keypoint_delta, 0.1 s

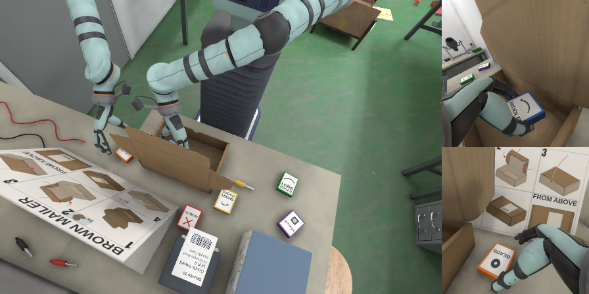R -249 656 314, 46 81 -35, -60 0 -80, 81, tips 13 -8 104, 18 86 105, 3 86 105. L -89 633 276, -30 88 -36, -77 0 63, 47, tips 13 -8 104, 17 -68 105, 4 -68 105. Base. Camera 1552, 9 90 42, 100 -10 0

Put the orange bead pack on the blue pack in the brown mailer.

R513521489494501495502500506t500507500i500496500m500495500 L499535495510500494487500511t501485499i500509499m500506499 B500500500
